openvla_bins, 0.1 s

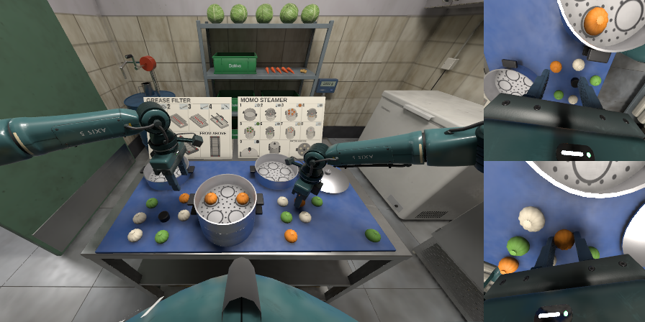R 215 146 596, -1 77 64, 65 -48 58, 36. L -195 57 509, 5 76 65, -8 65 -76, 56. Base. Head 0 40. Camera 525, 0 -77 -64

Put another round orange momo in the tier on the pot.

128 128 128 128 128 128 78 117 131 137 128 124 123 130 128 128 128 128 128
